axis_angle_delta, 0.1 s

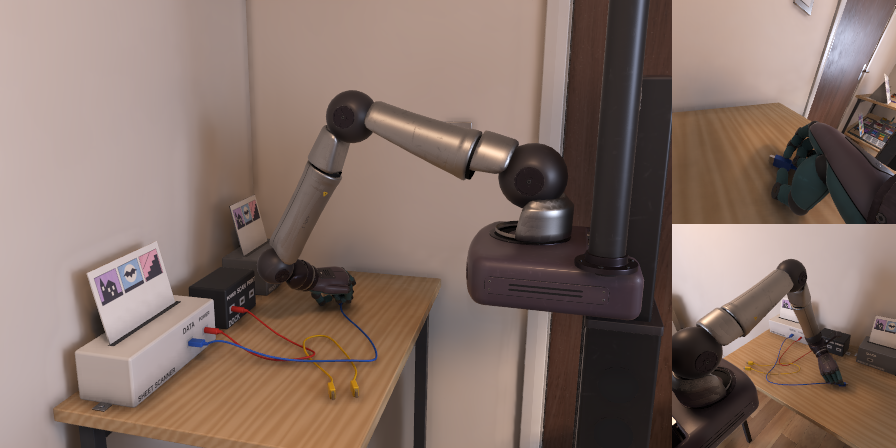R 495 -190 11, 5 -54 -84, -78 -55 31, 7, tips 17 31 106, 18 62 107, 6 44 75, -10 40 66, -21 39 59. Base. Camera 8 1177 551, 33 -91 -24, -94 -33 -1

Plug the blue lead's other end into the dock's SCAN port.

position: -0.4 -0.3 -0.2; rotation: 0.15 -0.30 0.94 0.1; gripper: 0.7; thumb: 0.0 0.0 0.0; index: -0.1 0.0 0.0; middle: 0.0 0.0 0.0; ring: 0.0 0.0 0.0; little: 0.0 0.0 0.0
base: 0.0 0.0 0.0
